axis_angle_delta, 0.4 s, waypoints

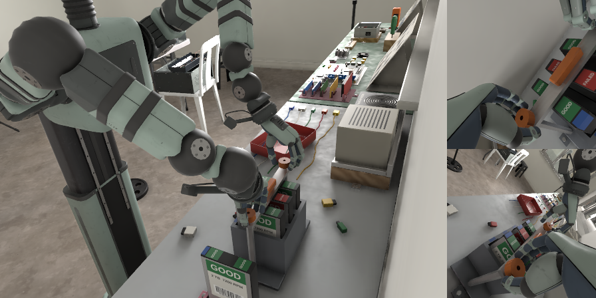R 508 -112 187, -2 0 -100, -18 98 1, 31, tips 13 17 105, 18 61 105, 3 61 105, -10 56 102. L 507 84 187, -1 0 -100, -99 10 1, 32, tips 13 -18 105, 18 -61 106, 3 -63 106, -11 -55 102. Base. Camera 758 -570 650, -46 73 -51, 87 48 -11

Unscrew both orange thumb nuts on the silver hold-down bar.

right position: 0.0 0.2 0.1; rotation: -0.02 0.00 -1.00 47.5; gripper: 3.4; thumb: 0.0 -0.1 0.0; index: 0.0 0.1 0.0; middle: 0.0 0.1 0.0; ring: 0.0 0.2 0.0
left position: 0.0 0.2 0.1; rotation: -0.01 0.00 -1.00 47.6; gripper: 3.6; thumb: 0.0 0.3 0.0; index: 0.0 -0.2 0.0; middle: 0.0 -0.1 0.0; ring: 0.0 -0.8 0.0
base: 0.0 0.0 0.0
